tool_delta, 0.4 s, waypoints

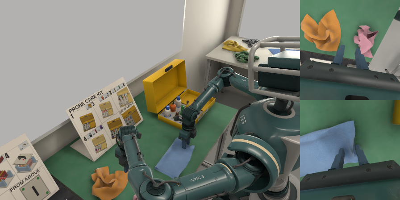R 198 935 958, 0 100 1, 57 -1 82, 33. L -80 798 658, 0 100 1, 80 1 -59, 30. Base. Camera 1753, 0 56 83, 100 0 0

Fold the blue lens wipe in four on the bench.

R500505503504500500501 L500500500 B500500500
